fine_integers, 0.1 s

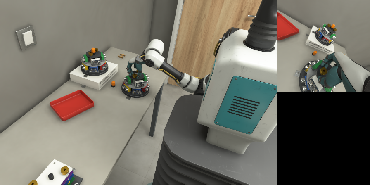R 434 -344 117, 0 0 -100, 94 -34 0, 33, tips 14 23 124, 24 71 125, 6 70 125, -10 41 63, -22 40 57. Base. Camera 107 518 737, 25 -74 -63, -92 -38 7
43447,-34440,11667,-25665,-18102,26,3271,1445,2288,12430,2375,7083,12505,604,7036,12524,-1001,4061,6297,-2205,3984,5675,0,0,0

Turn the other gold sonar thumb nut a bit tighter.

43377,-34567,11715,-21734,-22661,20,3189,1466,2284,12445,2378,7057,12514,608,7014,12527,-1000,4054,6438,-2168,3969,5826,-4,6,0
